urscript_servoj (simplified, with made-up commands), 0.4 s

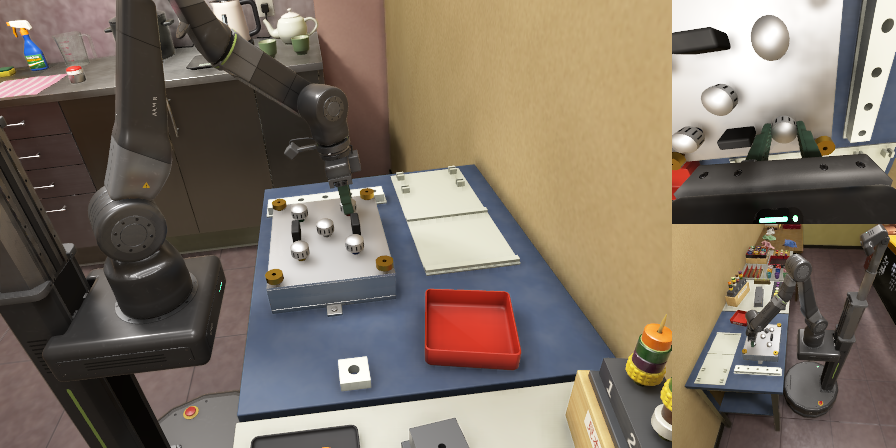R joints -28 29 104 -5 42 34, 471 129 88, 12 0 -99, 4 100 0, 34. Torso joints 501. Base. Camera 438 -750 608, 0 84 -54, 99 -7 -10
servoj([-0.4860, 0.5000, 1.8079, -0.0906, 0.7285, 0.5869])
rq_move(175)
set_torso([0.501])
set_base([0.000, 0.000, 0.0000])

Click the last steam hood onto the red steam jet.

servoj([-0.4873, 0.5021, 1.8071, -0.0909, 0.7291, 0.5886])
rq_move(141)
